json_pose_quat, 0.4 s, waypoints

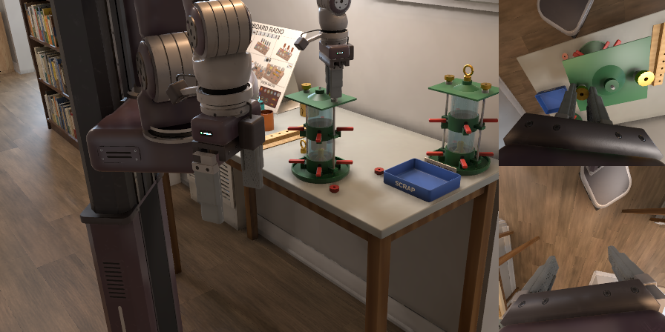R 190 -393 331, 0 0 -100, 34 94 0, 94. L 298 333 245, 0 0 -100, -33 94 -1, 23. Base. Camera 345 -1055 686, -18 89 -42, 98 17 -6
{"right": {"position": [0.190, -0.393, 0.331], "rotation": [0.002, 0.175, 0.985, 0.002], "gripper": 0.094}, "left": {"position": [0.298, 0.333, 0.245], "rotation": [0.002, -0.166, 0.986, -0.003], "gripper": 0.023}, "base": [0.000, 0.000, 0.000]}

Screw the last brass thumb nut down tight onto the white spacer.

{"right": {"position": [0.190, -0.394, 0.331], "rotation": [0.003, 0.175, 0.985, 0.004]}, "left": {"rotation": [0.001, 0.044, 0.999, -0.003], "gripper": 0.013}}
